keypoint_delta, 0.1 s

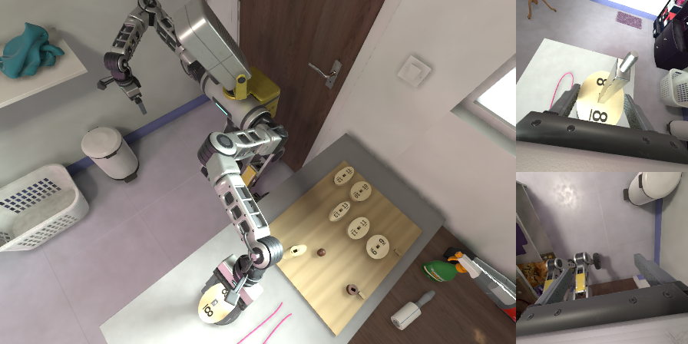R -461 865 757, 0 100 0, -66 0 75, 110. L -47 712 -7, -52 71 -48, -67 0 74, 76. Base. Camera 1827, 7 89 45, 100 -8 0

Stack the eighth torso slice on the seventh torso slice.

L500522500507500493493500507 B500500500
